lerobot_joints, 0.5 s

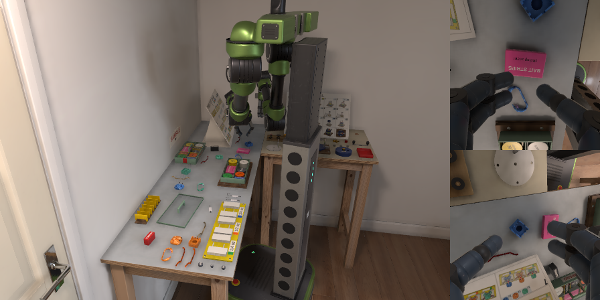R joints 56 -3 130 -6 -108 -164, 253 -473 195, -9 34 -94, -24 91 35, 48, tips 0 -33 145, 12 32 146, -12 32 147. L joints -61 36 60 39 -107 78, 301 -314 120, 0 0 -100, -99 -16 0, 25, tips 0 21 145, 12 -20 146, -12 -21 147. Torso joints 738. Base. Camera -421 1431 893, 40 -81 -42, -90 -43 -1
{"right_j1.pos": 56.3, "right_j2.pos": -3.0, "right_j3.pos": 130.3, "right_j4.pos": -6.4, "right_j5.pos": -108.3, "right_j6.pos": -164.3, "right_grip.pos": 38, "right_thumb_x.pos": 0.0, "right_thumb_y.pos": -33.1, "right_thumb_z.pos": 145.3, "right_index_x.pos": 11.5, "right_index_y.pos": 31.9, "right_index_z.pos": 146.3, "right_middle_x.pos": -11.5, "right_middle_y.pos": 32.4, "right_middle_z.pos": 146.7, "left_j1.pos": -61.1, "left_j2.pos": 36.1, "left_j3.pos": 59.5, "left_j4.pos": 39.0, "left_j5.pos": -106.7, "left_j6.pos": 78.1, "left_grip.pos": 20, "left_thumb_x.pos": 0.0, "left_thumb_y.pos": 21.1, "left_thumb_z.pos": 145.1, "left_index_x.pos": 11.5, "left_index_y.pos": -20.4, "left_index_z.pos": 146.2, "left_middle_x.pos": -11.5, "left_middle_y.pos": -20.8, "left_middle_z.pos": 147.0, "t1.pos": 737.6, "forward.pos": 0.0, "left.pos": 0.0, "turn_left.pos": 0.0}

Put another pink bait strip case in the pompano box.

{"right_j1.pos": 56.4, "right_j2.pos": -2.8, "right_j3.pos": 130.4, "right_j4.pos": -6.5, "right_j5.pos": -108.4, "right_j6.pos": -164.4, "right_grip.pos": 38, "right_thumb_x.pos": 0.0, "right_thumb_y.pos": -33.4, "right_thumb_z.pos": 145.3, "right_index_x.pos": 11.5, "right_index_y.pos": 32.2, "right_index_z.pos": 146.3, "right_middle_x.pos": -11.5, "right_middle_y.pos": 32.4, "right_middle_z.pos": 146.6, "left_j1.pos": -61.1, "left_j2.pos": 36.5, "left_j3.pos": 64.8, "left_j4.pos": 40.2, "left_j5.pos": -111.2, "left_j6.pos": 82.0, "left_grip.pos": 20, "left_thumb_x.pos": 0.0, "left_thumb_y.pos": 20.4, "left_thumb_z.pos": 145.0, "left_index_x.pos": 11.5, "left_index_y.pos": -20.5, "left_index_z.pos": 146.2, "left_middle_x.pos": -11.5, "left_middle_y.pos": -20.9, "left_middle_z.pos": 147.0, "t1.pos": 700.8, "forward.pos": 0.1, "left.pos": -0.1, "turn_left.pos": 0.0}
